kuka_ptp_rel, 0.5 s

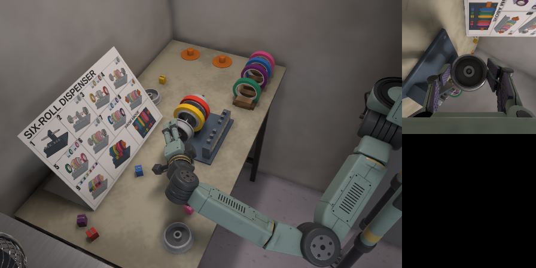R joints -99 61 69 90 57 69 -54, 700 310 95, 72 -64 -28, 48 15 86, 74. Torso joints 611. Base. Camera 180 765 864, 45 -49 -74, -74 -67 -1

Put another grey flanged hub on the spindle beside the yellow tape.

PTP_REL {A1 0.07, A2 -0.82, A3 1.95, A4 5.30, A5 2.37, A6 -4.30, A7 -3.63}
GRIP(64.8)
